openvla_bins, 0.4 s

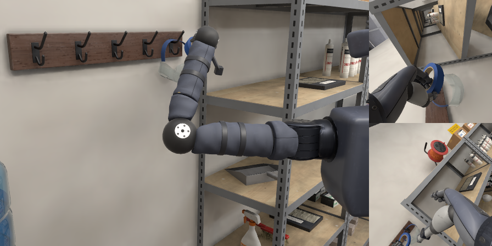R 625 -331 1212, -97 -16 21, 26 -41 87, 96, tips 15 -12 123, 21 106 124, 4 106 125, -13 107 122, -28 104 102. L 34 -246 1302, -57 15 81, -71 41 -58, 10, tips 16 -32 124, 22 -57 125, 4 -57 126, -12 -63 121, -28 -53 110. Camera 730, 1 -97 -26

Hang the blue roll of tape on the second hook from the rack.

128 128 128 128 128 128 255 128 128 128 128 128 128 128 128 128 128 128 128 128 128 128 75 112 85 146 110 134 0 128 128 128 128 128 128 128 128 128 128 128 128 128 128 128
